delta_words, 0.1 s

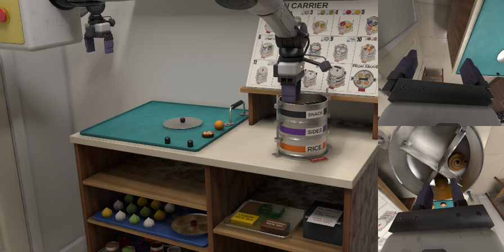R 272 369 1430, 0 100 0, -43 0 -90, 40. L -371 293 2042, 0 100 0, 80 0 -60, 94. Base. Camera 532, -2 29 96, 100 5 0

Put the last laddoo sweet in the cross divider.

R left 5 up 28 away 5 L right 0 B500500500
